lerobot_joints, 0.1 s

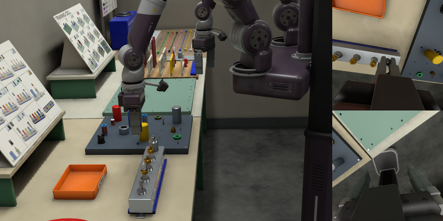R joints -20 12 27 115 0 26 20, 352 -80 155, 0 0 -100, 0 -100 0, 94. L joints 48 26 29 97 2 27 -25, 316 468 110, 1 0 -100, 41 -91 1, 11. Torso joints 801. Base. Camera -443 1526 648, 49 -80 -35, -86 -50 -6
{"right_j1.pos": -20.3, "right_j2.pos": 12.1, "right_j3.pos": 27.5, "right_j4.pos": 114.7, "right_j5.pos": 0.1, "right_j6.pos": 25.8, "right_j7.pos": 20.3, "right_grip.pos": 100, "left_j1.pos": 47.9, "left_j2.pos": 25.8, "left_j3.pos": 29.0, "left_j4.pos": 97.5, "left_j5.pos": 1.6, "left_j6.pos": 27.3, "left_j7.pos": -25.2, "left_grip.pos": 12, "t1.pos": 801.1, "forward.pos": 0.0, "left.pos": 0.0, "turn_left.pos": 0.0}

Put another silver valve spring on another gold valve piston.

{"right_j1.pos": -20.4, "right_j2.pos": 12.2, "right_j3.pos": 27.5, "right_j4.pos": 114.6, "right_j5.pos": -0.1, "right_j6.pos": 25.8, "right_j7.pos": 20.4, "right_grip.pos": 100, "left_j1.pos": 55.9, "left_j2.pos": 26.4, "left_j3.pos": 28.4, "left_j4.pos": 96.4, "left_j5.pos": 0.4, "left_j6.pos": 28.5, "left_j7.pos": -32.1, "left_grip.pos": 8, "t1.pos": 801.1, "forward.pos": 0.1, "left.pos": 0.0, "turn_left.pos": 0.0}
